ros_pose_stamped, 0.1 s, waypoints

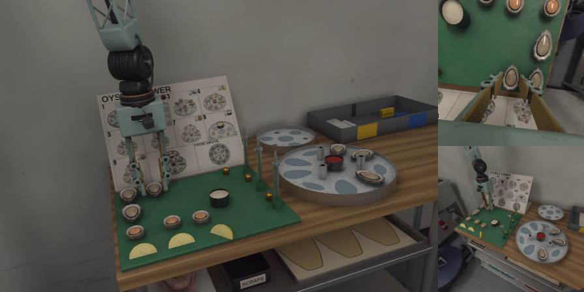R 457 525 40, 0 0 -100, -100 0 0, 48. Base. Camera 400 -396 505, 25 89 -38, 95 -31 -9
pose: {position: {x: 0.4572, y: 0.5253, z: 0.0396}, orientation: {x: 0.706, y: -0.709, z: 0.002, w: 0.001}}
gripper: {position: 0.0477}
base: {forward: 0.0000, left: 0.0000, turn_left: 0.000}

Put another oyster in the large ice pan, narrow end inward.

pose: {position: {x: 0.4572, y: 0.5253, z: 0.0416}, orientation: {x: 0.710, y: -0.705, z: 0.002, w: 0.001}}
gripper: {position: 0.0448}
base: {forward: 0.0001, left: 0.0001, turn_left: 0.000}
